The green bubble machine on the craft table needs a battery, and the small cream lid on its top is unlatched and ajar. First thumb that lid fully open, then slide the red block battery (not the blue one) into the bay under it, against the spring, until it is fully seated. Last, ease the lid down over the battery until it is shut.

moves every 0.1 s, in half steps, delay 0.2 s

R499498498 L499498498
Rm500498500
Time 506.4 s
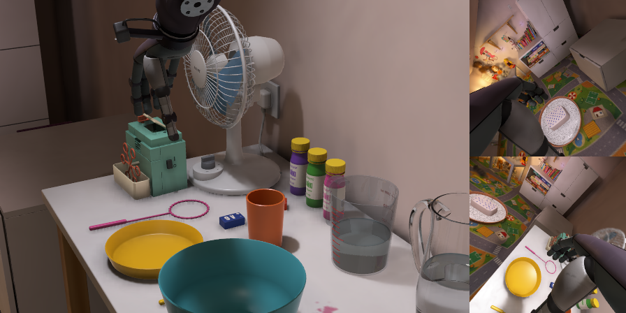C523 R469596513500600500454500589114t515476637i521609641m504609641r487610636l472611618e420501442 L303588539500600500546500411114t515524637i521391641m504391641r487390636l472389618e342513431

Ri498500500m500476498r500488501l500497502
Ri496500500m501443479r501451491l498472508
Ri495500500m502434452r502429464l501433494
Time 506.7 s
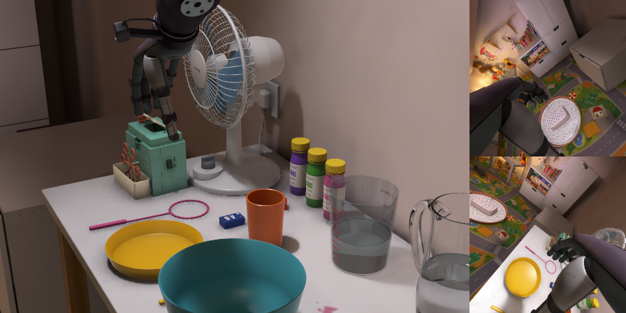C523 R469596513500600500454500589114t515476637i521609641m504608641r487610636l472611618e420501443 L303588539500600500546500411114t515524637i521391641m504391641r487390636l472389618e342513431

Ri496500500m502456447r504441438l505425460
Rm502483464r502472451l507455439
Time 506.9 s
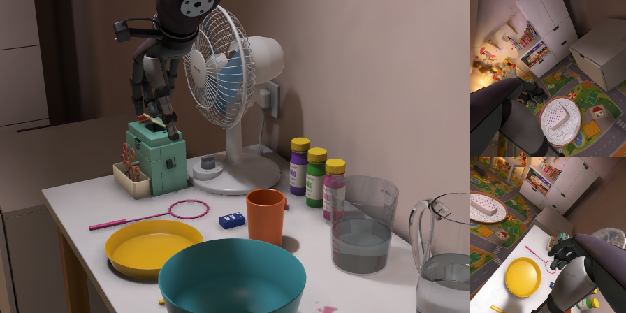C523 R469596513500600500454500589090t515475637i517609641m505552618r489559625l470577626e420501443 L303588539500600500546500411114t515524637i521391641m504391641r487390636l472389618e342513431

Rm501496486l504488456
Rm500499495r501499492l502502481
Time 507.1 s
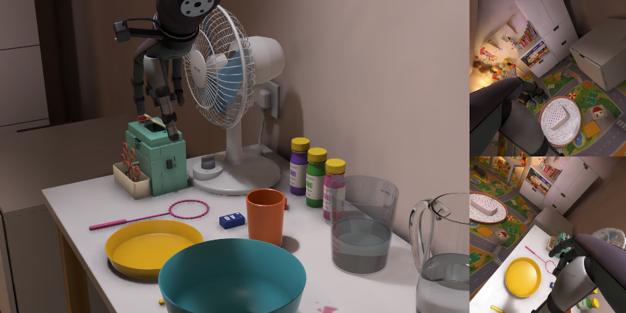C523 R469596513500600500454500589082t515475637i515609641m506536585r491532580l476529583e420501443 L303588539500600500546500411114t515524637i521391641m504391641r487390636l472389618e342513431

Rt500501500i500499500r500501494l501501494
R494500512502500499500t500511502i500488500m500500498r500501495
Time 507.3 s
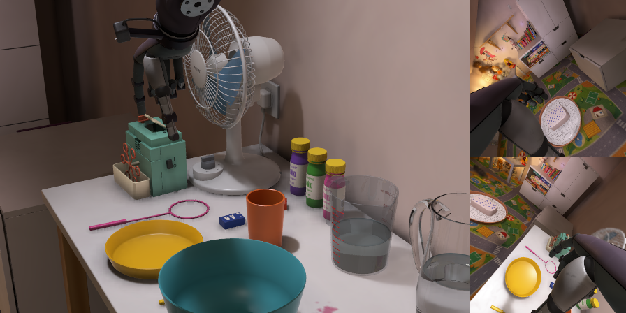C523 R469596513500600500454500589082t515475637i515609641m507535582r491531576l477531567e420501443 L303588539500600500546500411114t515524637i521391641m504391641r487390636l472389618e342513431

R486506538505502496500t500514502i500488500
R474512572511504494500t500515502i500488500
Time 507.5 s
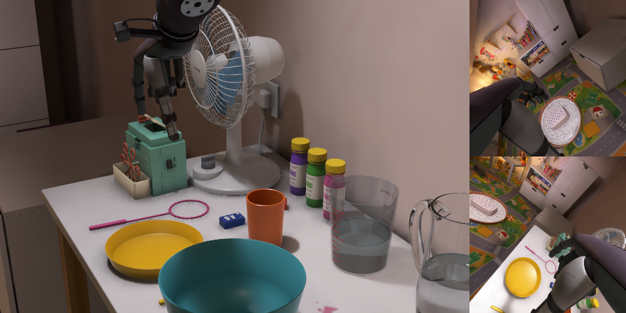C523 R469596513500600500454500589081t515476637i515608641m506535581r491532571l478531564e420501443 L303588539500600500546500411114t515524637i521391641m504391641r487390636l472389618e342513431

R465518599514506492500i500488500
R456520618516508491500i500488500
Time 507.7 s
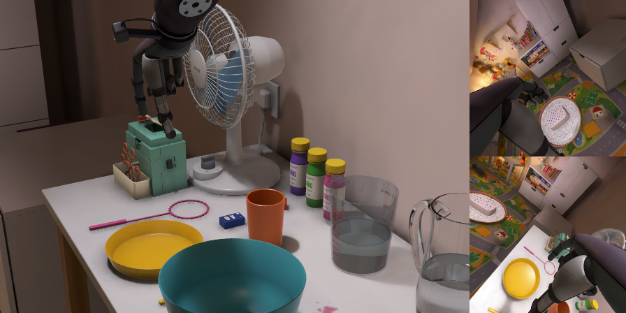C523 R468597518501600502455499589063t515488639i515597641m506535580r491532570l478531563e421501444 L303588539500600500546500411114t515524637i521391641m504391641r487390636l472389618e342513431

R454522628517508490500i500488500
R451522635519508488500t500504498i500495500
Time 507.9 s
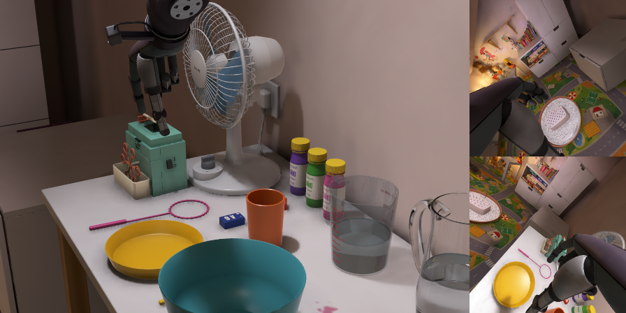C523 R465599527504600506457497590053t515494642i515588641m506535580r491532570l478531563e422501446 L303588539500600500546500411114t515524637i521391641m504391641r487390636l472389618e342513431

R452524636520508490500t500509499i500496500
R452524636520508490500t500504500i500495499
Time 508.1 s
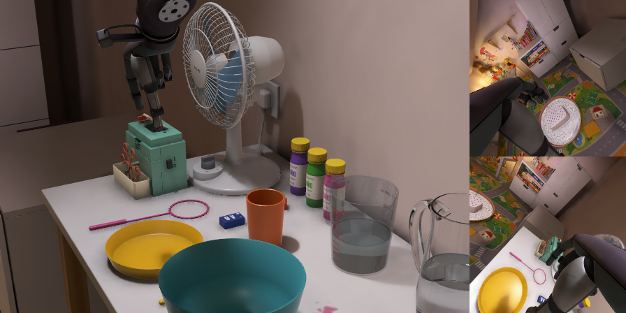C523 R462601538506599510459494591050t515494640i515583641m506535580r491532570l478531563e423502449 L303588540500600500546500411114t515524637i521391641m504391641r487390636l472389618e342513431

R452524636519508488500t500511501i501485498m500500497r500500497l500501498
R451522637519508488500t500503500i500496500m500499500r500499500l500501500
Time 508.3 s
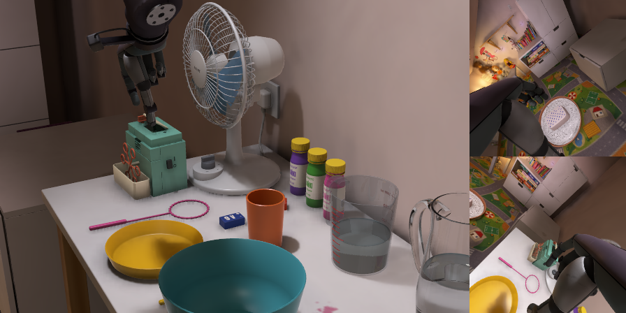C523 R458603550509598515460490591043t515500640i515581640m506535580r491532570l478531563e424504454 L303588540500600500546500411114t515524637i521391641m504391641r487390636l472389618e342513431

R451524637520508487500t500513500i500492499m500500498r500500498l500501498
R452522639522508489500t499498499i499509501m500500502r500500502l500500501
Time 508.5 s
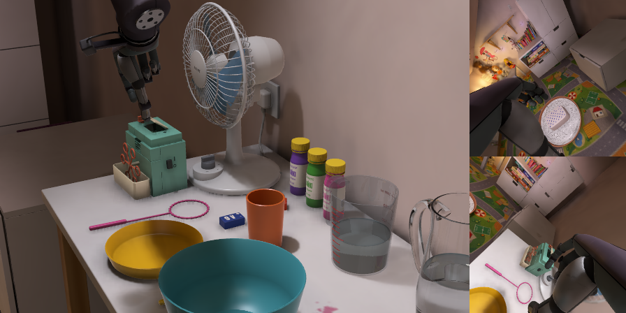C523 R456604558512598518462488592036t515503640i516573639m507535578r491532568l478532562e425504457 L303588540500600500546500411114t515524637i521391641m504391641r487390636l472389618e342513431

R451524637522508489500t500497500
R452522639520508490500
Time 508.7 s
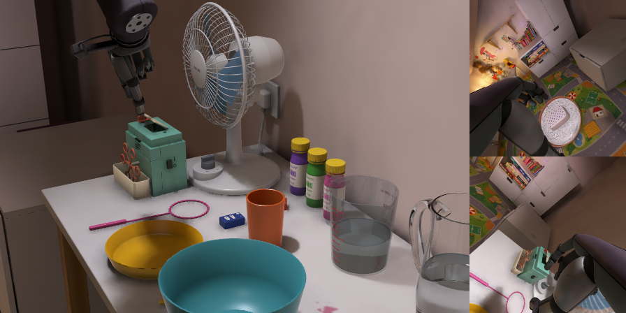C523 R451607572516596523463484592030t515509640i515573640m507535578r491532568l478532561e426508466 L303588540500600500546500411114t515524637i521391641m504391641r487390636l472389618e342513431

R451524637519508488500 L499498496
R452522639519508488500
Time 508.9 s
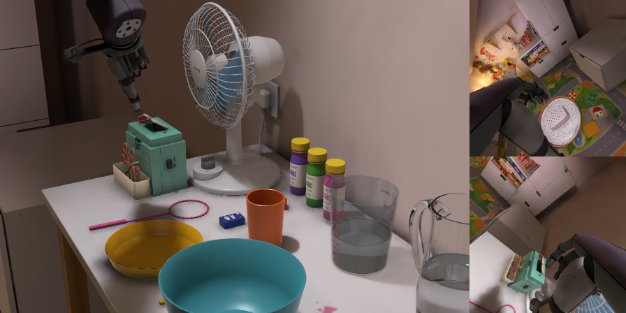C523 R448609584519594528465480592039t515504640i515580640m506535580r491532570l478532562e427511473 L303588540500600500546500411114t515524637i521391641m504391641r487390636l472389618e342513431

R451524637519508488500
R458528630519508488500
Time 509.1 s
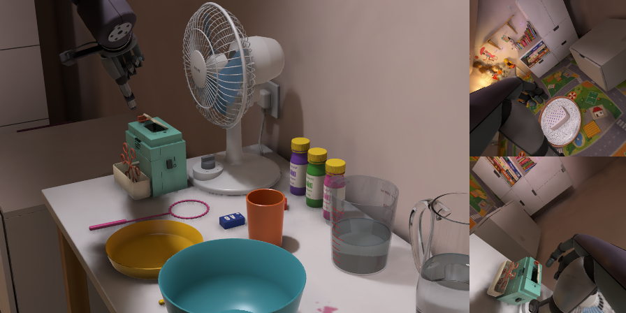C523 R444611595523592532466477591040t515503640i515581640m506535580r491532570l478532562e425515481 L303588539500600500546500411114t515524637i521391641m504391641r487390636l472389618e342513430

R465534619517506490500
R482546599514504492500
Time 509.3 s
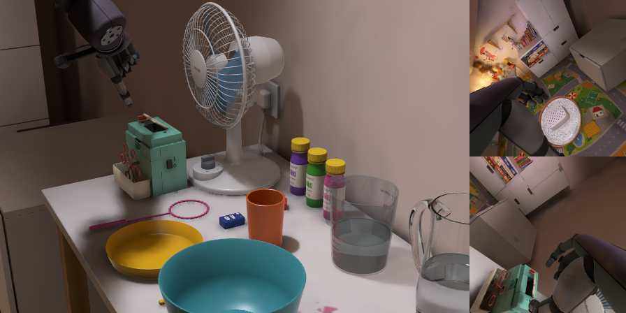C523 R441613606526590535468474591040t515503640i515581640m506535580r491532570l478532562e421519489 L303588539500600500546500411114t515524637i521391641m504391641r487390636l472389618e342513430

R498558574511504494500
R515564549
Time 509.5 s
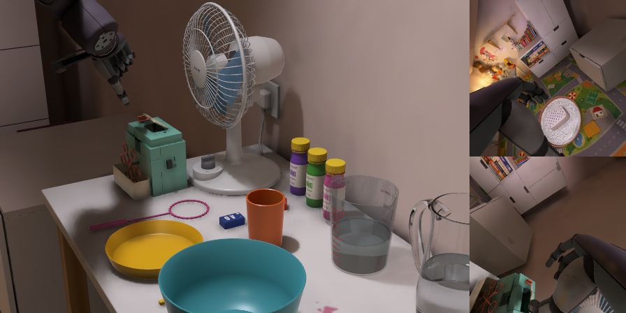C523 R439616615528588538468471590040t515503640i515581640m506535580r491532570l478532562e419524496 L303588539500600500546500411114t515524637i521391641m504391641r487390636l472389618e342513430

R522562529
R519546516
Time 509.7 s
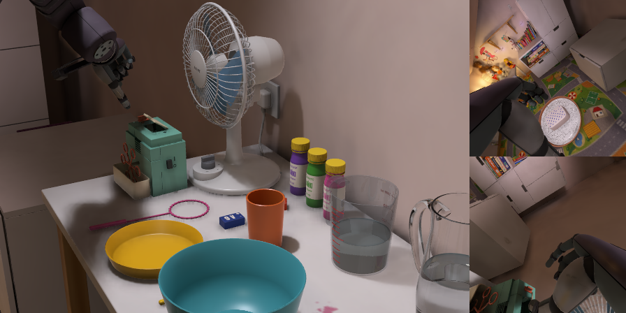C523 R439622620530587540469470590040t515503640i515581640m506535580r491532570l478532562e420529501 L303588539500600500546500411114t515524637i521391641m504391641r487390636l472389618e342513430

hold
hold
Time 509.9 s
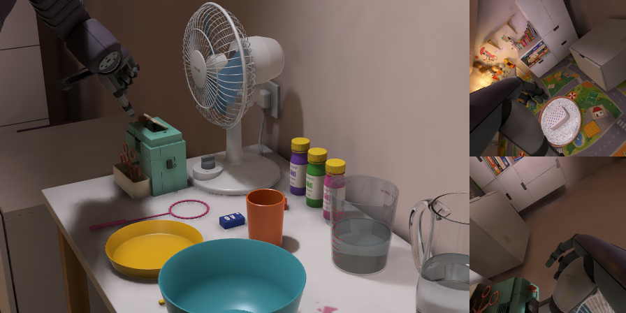C523 R441627622530587540469469590040t515503640i515581640m506535580r491532570l478532562e422533503 L303588539500600500546500411114t515524637i521391641m504391641r487390636l472389618e342513430

hold
R500498497
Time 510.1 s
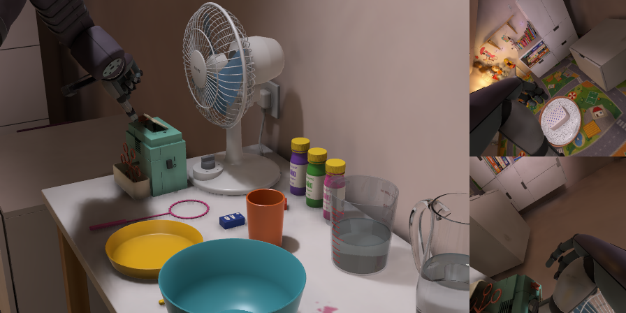C523 R442628623530586540469469590040t515503640i515581640m506535580r491532570l478532562e424534504 L303588539500600500546500411114t515524637i521391641m504391641r487390636l472389618e342513430

hold
hold
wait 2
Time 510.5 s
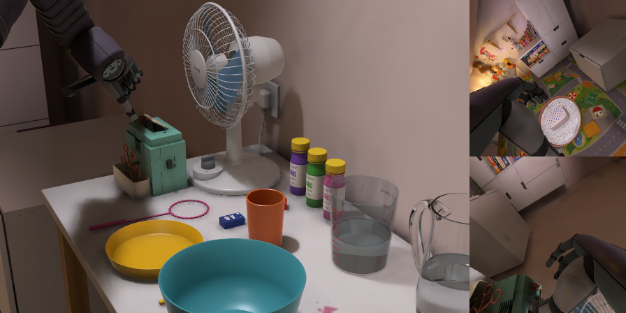C523 R442628623530586540469469590040t515503640i515581640m506535580r491532570l478532562e424534504 L303588539500600500546500411114t515524637i521391641m504391641r487390636l472389618e342513430

R499494496
hold
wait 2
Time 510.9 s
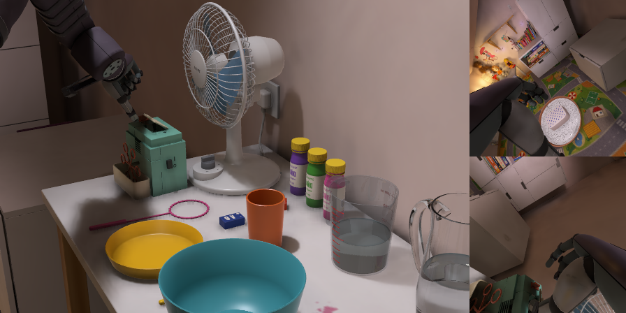C523 R442628622530586540469469590040t515503640i515581640m506535580r491532570l478532562e424534504 L303588539500600500546500411114t515524637i521391641m504391641r487390636l472389618e342513430

R500498500
R512498513502496499500
R524502525502494499500
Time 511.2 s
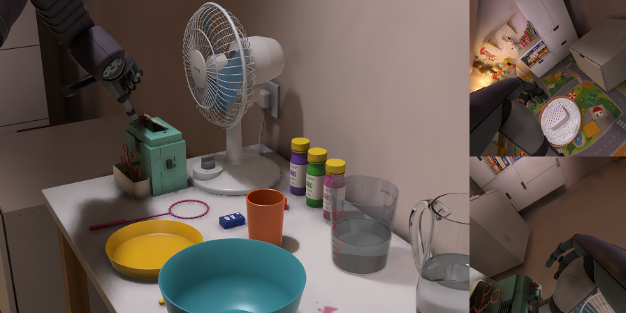C523 R442628622530586540469469590040t515503640i515581640m506535580r491532570l478532562e424534504 L303588539500600500546500411114t515524637i521391641m504391641r487390636l472389618e342513430

R530510527
R526516521
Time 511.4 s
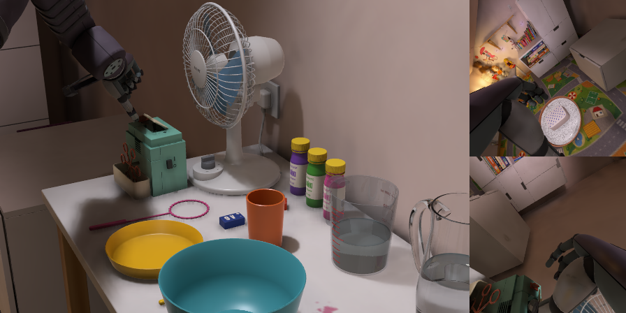C523 R443628624530586541468469589040t515503640i515581640m506535580r491532570l478532562e425536504 L303588539500600500546500411114t515524637i521391641m504391641r487390636l472389618e342513430

R521512514
R520502510
